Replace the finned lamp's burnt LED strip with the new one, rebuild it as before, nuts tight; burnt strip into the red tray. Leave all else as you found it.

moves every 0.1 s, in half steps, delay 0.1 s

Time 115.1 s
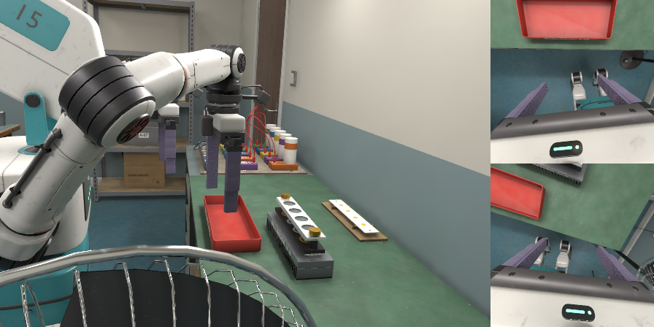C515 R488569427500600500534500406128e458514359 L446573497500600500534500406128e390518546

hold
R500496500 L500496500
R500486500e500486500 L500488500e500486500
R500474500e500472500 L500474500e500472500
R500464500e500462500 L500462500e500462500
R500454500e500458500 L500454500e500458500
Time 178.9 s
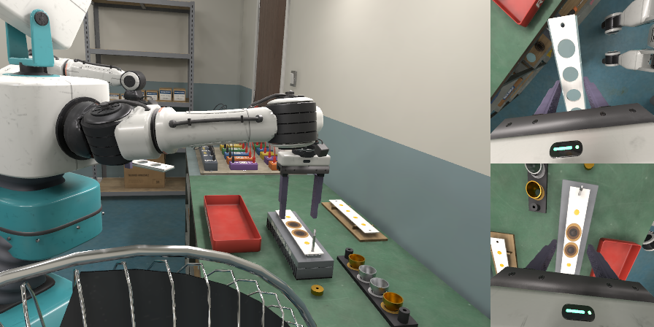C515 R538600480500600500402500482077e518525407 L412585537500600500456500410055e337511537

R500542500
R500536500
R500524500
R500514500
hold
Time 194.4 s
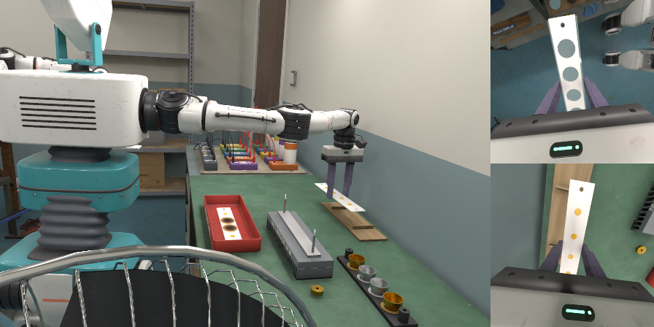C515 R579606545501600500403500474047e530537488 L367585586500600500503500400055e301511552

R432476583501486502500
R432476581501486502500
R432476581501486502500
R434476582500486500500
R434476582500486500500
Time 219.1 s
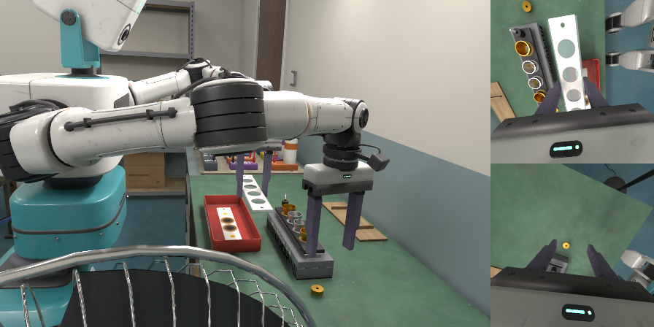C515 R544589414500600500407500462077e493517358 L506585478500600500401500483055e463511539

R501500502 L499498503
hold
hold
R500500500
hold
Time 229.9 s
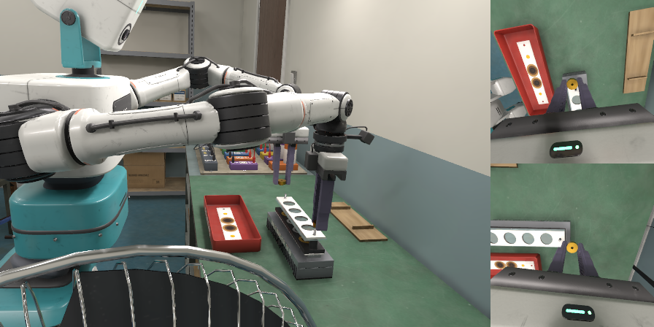C515 R543587442499600500514500401027e496521383 L529588517500600500597500526027e461509544

R501510533501434497500 L511508469500440500500e514492475
R500508522502454499500 L507506478499458498500
R500504513500472500500 L504502487499474498500
R501502506500488500500 L502502495500488500500
R499500503500496500500
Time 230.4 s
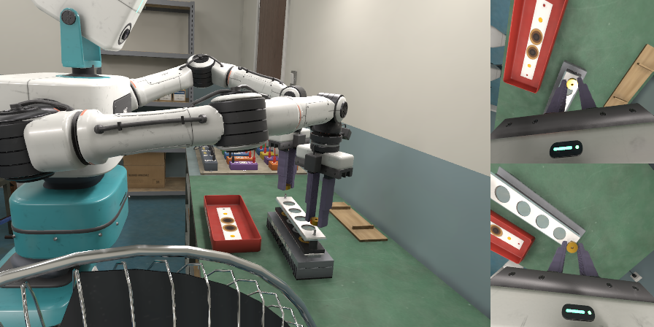C515 R543589449500600500563500422027e496523391 L532589510500600500572500569027e464508539

hold
hold
R500506500 L498508501
R498516501 L496518502
R498524501 L498524501
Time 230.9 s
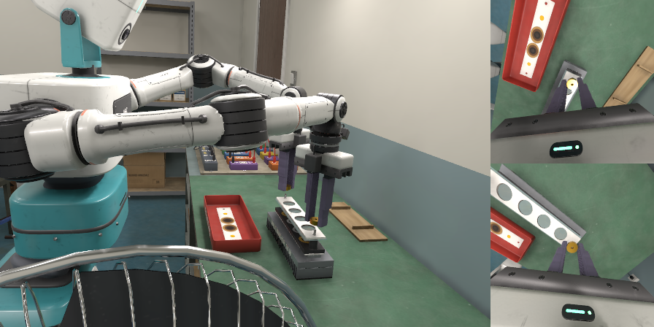C515 R543590450500600500564500424027e496523391 L532590510500600500571500570027e464508538

R500524500 L500524500
R500520500 L500520500
R500522500 L499514498
L499508498
hold
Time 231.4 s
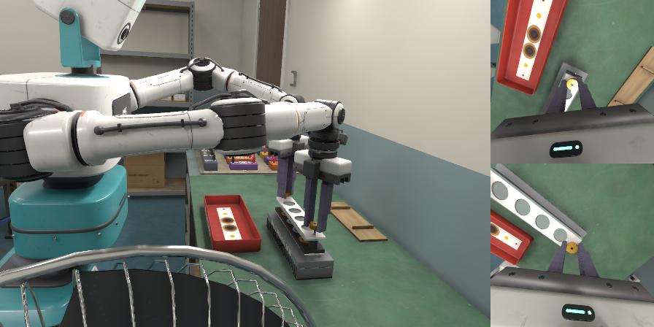C515 R543593450500600500564500423027e496525391 L532595510501600500571499570027e465511539

hold
hold
R499506498
R499498498
R499492498 L497502499
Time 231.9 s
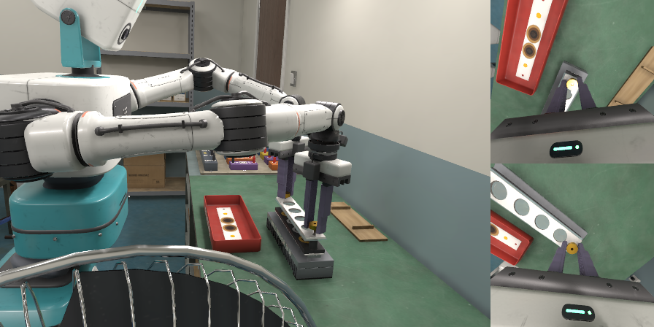C515 R543594450500600500564500424026e496525391 L532595510500600500571500570026e465511539

R502488499
R502490499
hold
R500506500
R500514500
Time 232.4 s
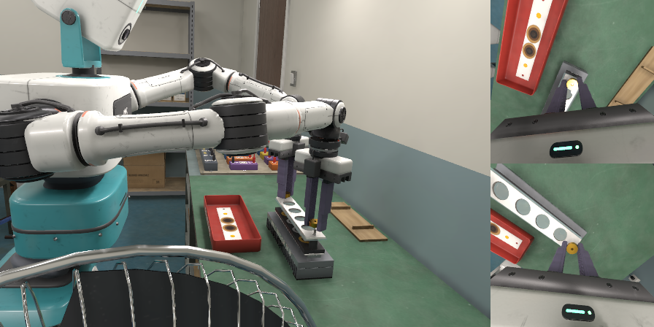C515 R543592450500600500564500423026e496524391 L532595510500600500571500570026e465511539

R500516500
R500512500
hold
hold
hold
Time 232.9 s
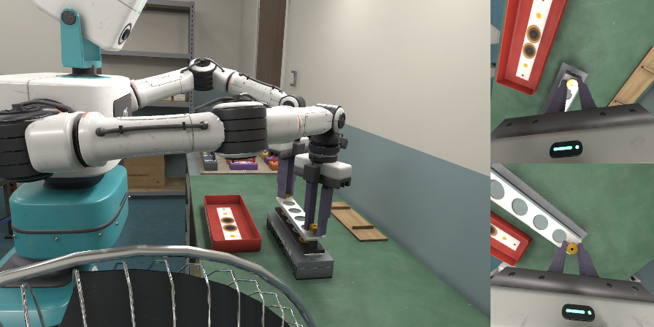C515 R543595450500600500564500423026e496526391 L532595510500600500571500570026e465511539

R497500499500546500500 L497502499500546500500
R497500499500592500500 L497502499500590500500e500508504
R497500499500608500500e499488503 L497502499500608500500
R497500499501608502500 L497502499501610502500
R497500499501610502500 L497502499501610502500
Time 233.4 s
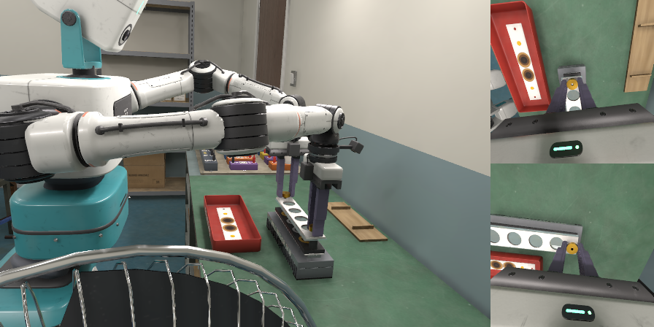C515 R543595450501600500506500400026e496525391 L532595510501600500599499514026e464512540

R497500499499610503500 L497502499500610500500e501510506
R498500501498610501500 L497502499498610501500
R498498501500610500500 L497502499501610502500
R498498501500608500500 L497502499501610502500e501510502
R497498499500608500500 L495502498501610502500
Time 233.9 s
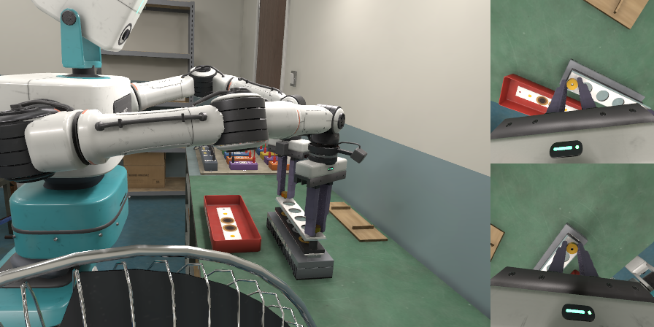C515 R543596450500600500417500444026e496523391 L532595510501600500563500422026e465516542

R498500501500610500500 L496502500501610502500
R498500501500610500500 L496502500499610503500e501510502
R498500501500608500500 L496502500501610502500
R498500501500608500500 L496502500501610502500
R498498501500608500500 L496502500501610502500e501508502
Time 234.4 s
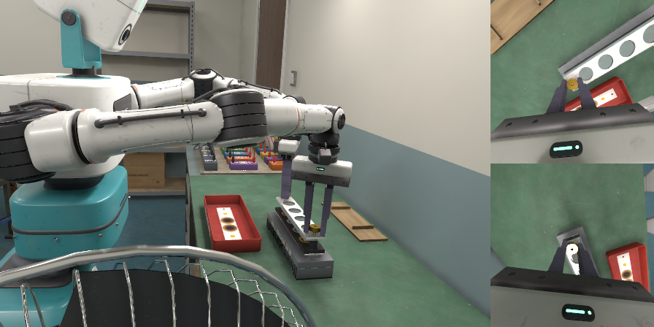C515 R543596450500600500409500542026e496522392 L532595510501600500466500406026e465518542

R498498501500608500500 L496502500500610500500
R498498501500608500500 L496502500501610502500
R498500501500608500500 L496502502501610502500e500506500
R499500498500610500500 L496502502500610500500
R499500498500610500500e497486504 L496502502500610500500
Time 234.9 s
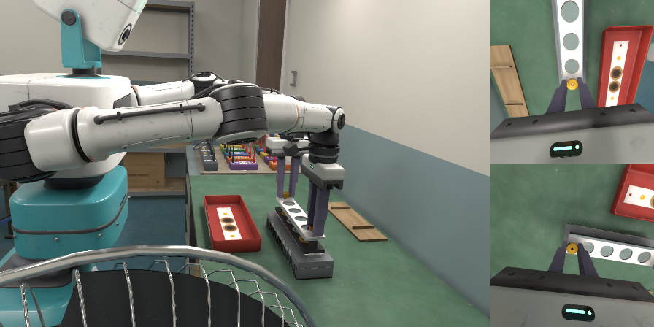C515 R543596450500600500489500599026e495520392 L532595510500600500402500480026e465521543

R500500500500608500500 L496502502500610500500
R498498501500608500500 L496502502500610500500e501506502
R500498500500608500500 L496502502500610500500
R500500500498608501500 L498502501500610500500e502502499
R500500500498608501500 L498502501500610500500
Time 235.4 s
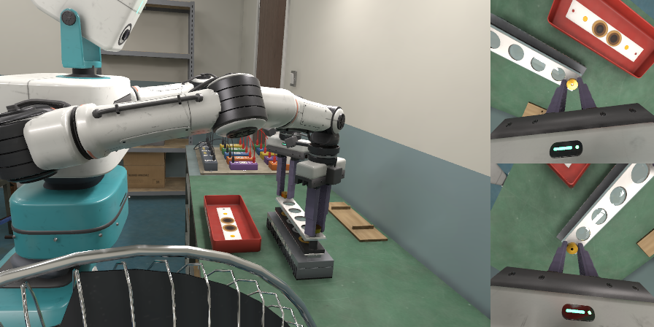C515 R543596450500600500579500561026e495517393 L532595510500600500433500574026e465523544

R500498500500608500500 L498502501500610500500
R500500500500608500500 L498502501500610500500
R499500498500602500510 L498502501500602500510e502500499
R499500498500564500509 L498502501500562500509
R499500498500524500500 L498502501500522500500
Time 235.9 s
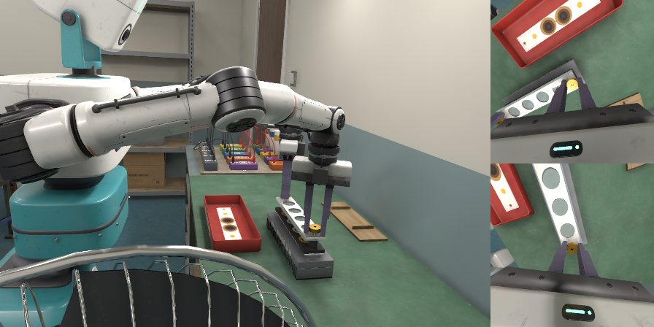C515 R543596450500600500595500470026e494515394 L532596510500600500523500597026e465524544

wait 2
R500500500
hold
R498498501
R498496501500492500500 L500498500500492500500
R501498502500454500500 L500498500500454500500
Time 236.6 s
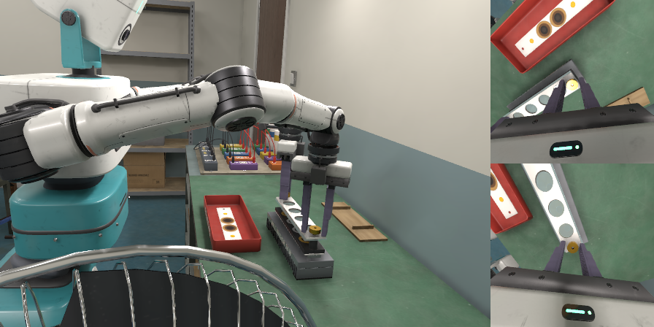C515 R543596450500600500594500466035e494515394 L532596510500600500527500596035e465524544

R501500502500412500500 L500498500500414500500
R500500500500394500500 L500500500500396500500
R499500498500392500500 L500500500500392500500e501488497
R500502500500392500500 L500500500500390500500
R500500500500392500500 L500500500500390500500
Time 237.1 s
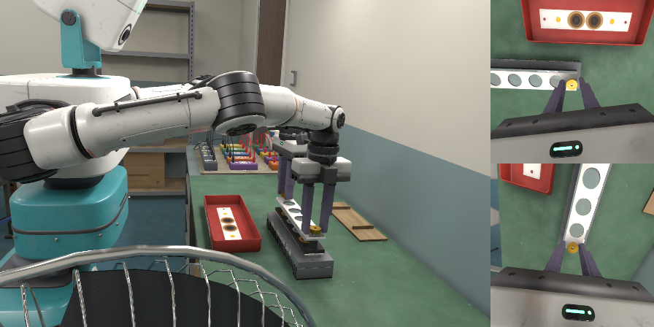C515 R543595450500600500592500539035e495517393 L532596510500600500455500589035e465523544

R500500500500392500500 L500500500500392500500
R500500500500392500500 L500500500500392500500e503492496
R500500500502390499500 L499500498500390500500
R500500500502390499500 L500500500500390500500e503492496
R500500500500392500500 L500500500501392502500
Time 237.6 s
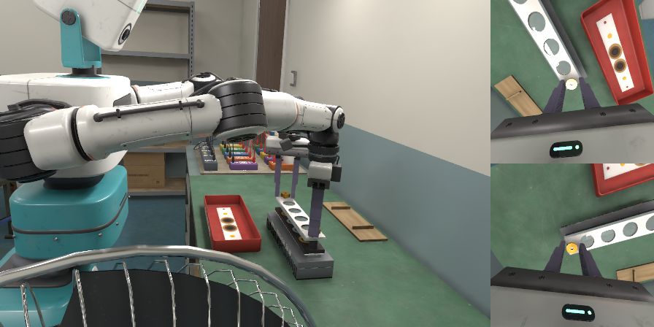C515 R543595450500600500514500599035e495519392 L532595510501600500400501506035e465521544

R500500500500392500500 L500500500500392500500e502488495
R500500500500392500500 L500500500500392500500
R500500500500392500500 L500498500500392500500
R501500502500390500500e500500500 L500500500498392501500e500492496
R500500500500390500500 L500502500500390500500
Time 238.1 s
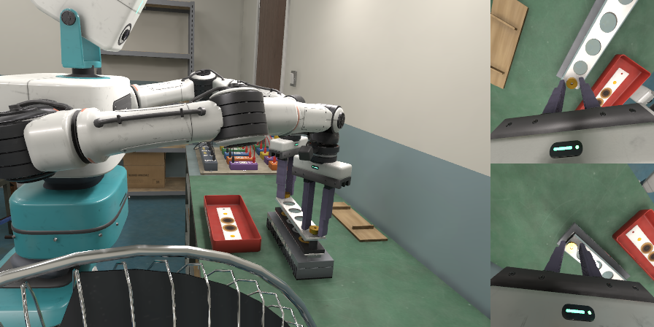C515 R543595450500600500423500564035e496522392 L532595510500600501443501418035e465519543

R500500500500392500500 L500500500500390500500
R500500500500392500500 L499500498500392500500e497492499
R500500500500392500500 L500500500500392500500
R500500500500392500500 L500500500500392500500e498488496
R500502500500392500500 L500500500500392500500
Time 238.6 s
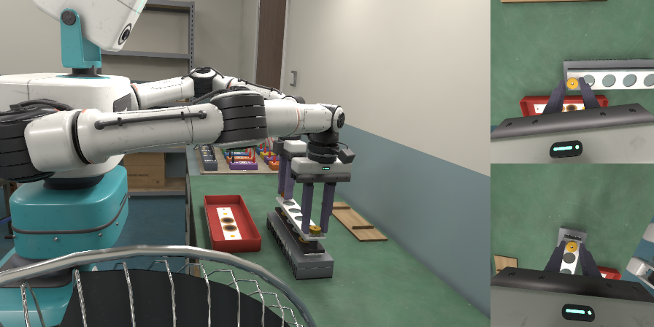C515 R543595450500600500406500467035e496523391 L532596510500600500541500409035e465517542

R500500500500392500500 L500498500500392500500e498488496
R500500500500390500500 L500500500500390500500
R500500500500390500500 L500500500500390500500e499486494
R500500500500392500500 L500500500500392500500
R500500500500392500500 L500500500500392500500
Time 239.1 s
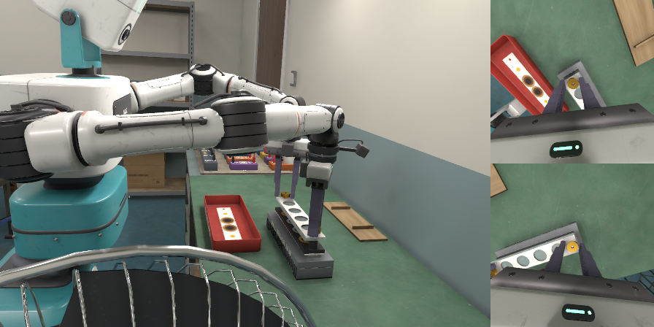C515 R543595450500600500480500402035e496525391 L532596510500600500599500488035e465514541

R500500500500392500500 L500500500500392500500e499486494
R500500500500398500500 L500500500499398498500
R500500500500436500500 L500500500500436500500
L500500500500478500500
hold
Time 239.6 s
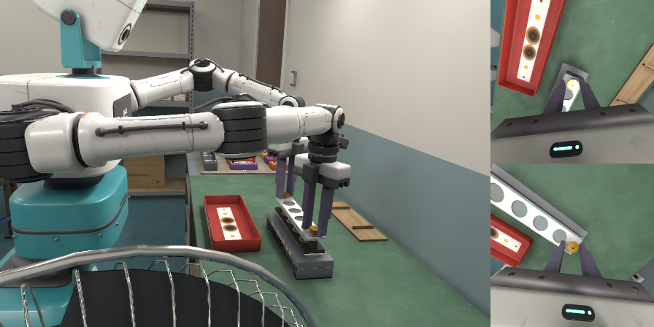C515 R543595450500600500563500423035e496526391 L532595510500600500572500569035e465511539

R500500500500500500487 L501500502500500500487
hold
hold
hold
hold
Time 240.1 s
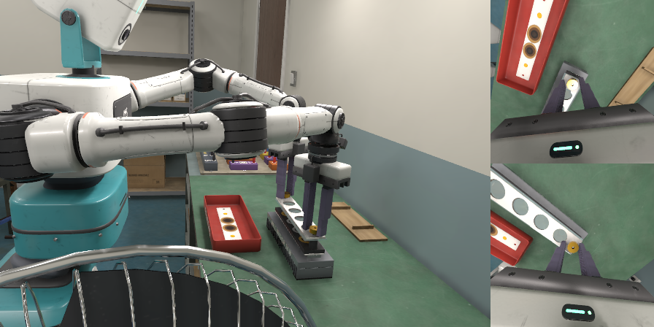C515 R543595450500600500564500423026e496526391 L532595510500600500571500571027e465511539

hold
R496500502500500500495 L499500498500502500495
hold
hold
R496500502500546500500 L499500498500544500500e498500501
R496500502500592500500 L499500498500590500500
